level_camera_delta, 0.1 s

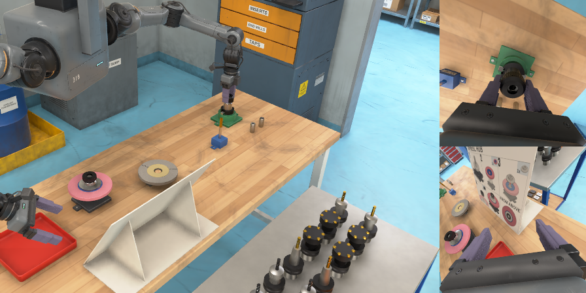R -375 910 955, 73 62 29, 23 17 -96, 94. L 116 1000 1937, 1 100 0, 49 0 87, 49. Base. Camera 1118, 4 55 84, 100 -8 0

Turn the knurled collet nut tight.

R500500500 L500501500501554500490
